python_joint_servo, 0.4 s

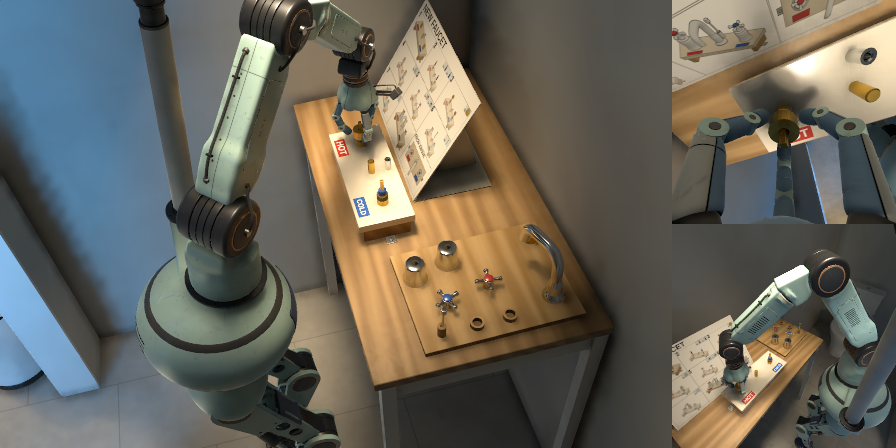R joints -43 28 103 -7 44 -167, 352 336 105, 0 0 -100, -82 -57 1, 40, tips 0 -28 146, 25 14 147, -24 14 146. Torso joints 292. Base. Camera 14 -988 1323, 12 65 -75, 96 -28 -9
arm.servo_j([-0.749, 0.493, 1.802, -0.114, 0.767, -2.916])
arm.gripper.move(0.040)
arm.move_thumb(0.000, -0.028, 0.146)
arm.move_index(0.025, 0.014, 0.147)
arm.move_middle(-0.024, 0.014, 0.146)
torso.move(0.292)
base.move(0.000, 0.000, 0.000)

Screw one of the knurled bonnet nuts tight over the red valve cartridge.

arm.servo_j([-0.749, 0.493, 1.802, -0.113, 0.768, -2.919])
arm.gripper.move(0.031)
arm.move_thumb(0.000, -0.024, 0.146)
arm.move_index(0.020, 0.012, 0.147)
arm.move_middle(-0.020, 0.012, 0.146)
